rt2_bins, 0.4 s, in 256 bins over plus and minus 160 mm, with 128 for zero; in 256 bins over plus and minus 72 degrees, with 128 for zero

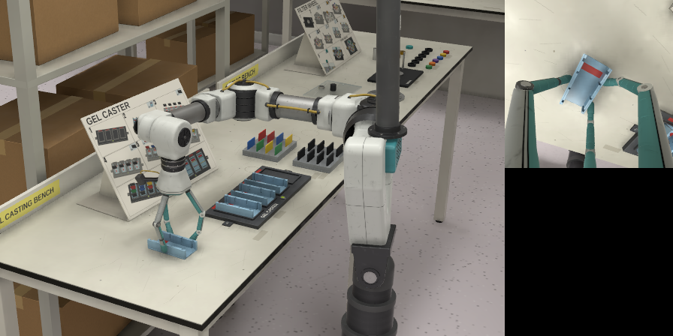R 498 65 919, 0 0 -100, -27 -96 0, 64, tips 0 -44 199, 28 20 198, -29 22 198. Base. Camera -172 1802 1953, 24 -88 -41, -96 -27 1

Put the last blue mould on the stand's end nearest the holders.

0 123 114 162 128 128 128 185 128 129 128 131 126 129 126 125 128 128 128 128
